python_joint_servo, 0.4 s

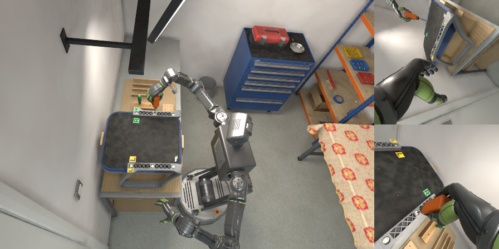R joints 85 69 -41 96 85 -99 7, 458 -397 1220, -1 -4 -100, 96 27 -2, 36, tips 17 21 124, 21 71 125, 4 72 125, -12 70 121, -27 68 109. L joints 67 68 -36 102 106 -78 -71, 488 305 1166, 58 0 -81, 2 100 1, 73, tips 15 -3 125, 21 -91 126, 4 -91 125, -13 -91 122, -27 -92 108. Torso joints 451. Base. Camera 567 560 2486, -19 -50 -84, -98 15 13
right.servo_j([1.480, 1.203, -0.711, 1.676, 1.475, -1.734, 0.120])
right.gripper.move(0.036)
right.move_thumb(0.017, 0.021, 0.124)
right.move_index(0.021, 0.071, 0.125)
right.move_middle(0.004, 0.072, 0.125)
right.move_ring(-0.012, 0.070, 0.121)
right.move_little(-0.027, 0.068, 0.109)
left.servo_j([1.169, 1.193, -0.622, 1.783, 1.853, -1.359, -1.234])
left.gripper.move(0.073)
left.move_thumb(0.015, -0.003, 0.125)
left.move_index(0.021, -0.091, 0.126)
left.move_middle(0.004, -0.091, 0.125)
left.move_ring(-0.013, -0.091, 0.122)
left.move_little(-0.027, -0.092, 0.108)
torso.move(0.451)
base.move(0.000, 0.000, 0.000)

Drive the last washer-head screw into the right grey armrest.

right.servo_j([1.462, 1.196, -0.682, 1.604, 1.575, -1.731, -0.110])
right.gripper.move(0.019)
right.move_thumb(0.029, 0.066, 0.105)
right.move_index(0.020, 0.046, 0.117)
right.move_middle(0.005, 0.059, 0.120)
right.move_ring(-0.012, 0.066, 0.120)
left.move_thumb(0.015, -0.002, 0.125)
left.move_ring(-0.013, -0.091, 0.121)
